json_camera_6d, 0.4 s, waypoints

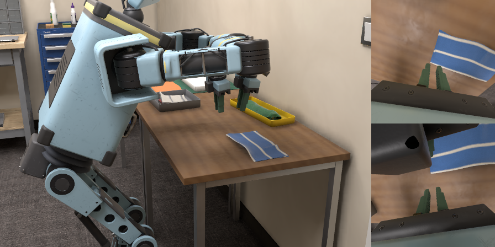R 125 -58 1581, 10 87 48, 35 43 -84, 16. L 209 -65 1613, -16 91 39, 35 42 -84, 16. Base. Camera 1381, -1 -94 -34
{"right": {"position": [0.125, -0.058, 1.581], "rotation": [0.933, -0.250, 0.260, 0.347, 0.426, -0.836], "gripper": 0.016}, "left": {"position": [0.209, -0.065, 1.613], "rotation": [0.925, -0.005, 0.380, 0.346, 0.424, -0.837], "gripper": 0.016}, "base": [0.000, 0.000, 0.000]}

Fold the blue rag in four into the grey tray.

{"right": {"position": [0.124, -0.058, 1.581], "rotation": [0.933, -0.250, 0.260, 0.347, 0.426, -0.836], "gripper": 0.016}, "left": {"position": [0.208, -0.065, 1.613], "rotation": [0.925, -0.004, 0.380, 0.346, 0.424, -0.837], "gripper": 0.016}, "base": [0.004, -0.016, 0.000]}
